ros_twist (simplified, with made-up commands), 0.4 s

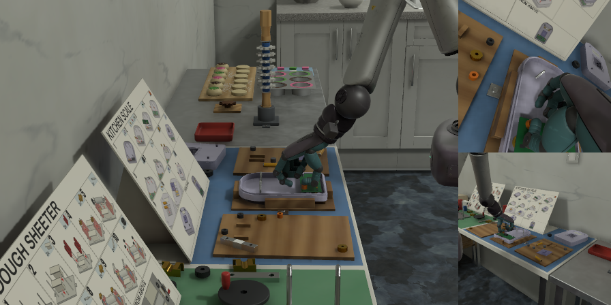R 431 181 33, 0 1 -100, 100 3 0, 8, tips 16 31 100, 17 66 107, 7 43 74, -10 40 66, -22 39 60. Base. Camera 60 1636 641, 33 -89 -33, -94 -34 -2

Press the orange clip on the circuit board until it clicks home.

twist: {linear: {x: 0.008, y: 0.002, z: 0.082}, angular: {x: 0.00, y: 0.00, z: 0.00}}
gripper: {position: 0.016}
thumb: {thumb_x: 0.002, thumb_y: -0.008, thumb_z: 0.006}
index: {index_x: 0.000, index_y: 0.000, index_z: 0.000}
middle: {middle_x: 0.000, middle_y: 0.000, middle_z: 0.000}
ring: {ring_x: 0.000, ring_y: 0.000, ring_z: 0.000}
little: {little_x: 0.000, little_y: 0.000, little_z: 0.000}
cmd_vel: {linear: {x: 0.000, y: 0.000}, angular: {z: 0.000}}
